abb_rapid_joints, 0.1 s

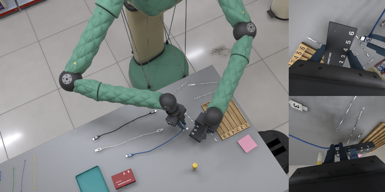R joints 41 63 -54 114 -124 66 -153, 747 -364 90, 42 15 -89, -34 94 0, 15. L joints 70 -5 -79 59 -105 91 -8, 817 -283 79, -15 -5 -99, -93 -33 16, 70. Torso joints 836. Camera 1145 -764 1692, -37 19 -91, 57 82 -6
T_ROB_R: MoveAbsJ [41.4,63.5,-53.9,114.2,-124.0,65.6,-153.0], vmax, fine, tool0;
T_ROB_R: g_MoveTo 14.7;
T_ROB_L: MoveAbsJ [69.9,-5.0,-79.3,59.4,-104.7,91.3,-7.8], vmax, fine, tool0;
T_ROB_L: g_MoveTo 69.5;
Set_torso [836.4];

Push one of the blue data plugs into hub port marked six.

T_ROB_R: MoveAbsJ [41.3,63.1,-54.0,113.8,-124.3,65.3,-153.0], vmax, fine, tool0;
T_ROB_R: g_MoveTo 0.0;
T_ROB_L: MoveAbsJ [69.9,-5.0,-79.2,59.4,-104.7,91.3,-7.7], vmax, fine, tool0;
T_ROB_L: g_MoveTo 59.6;
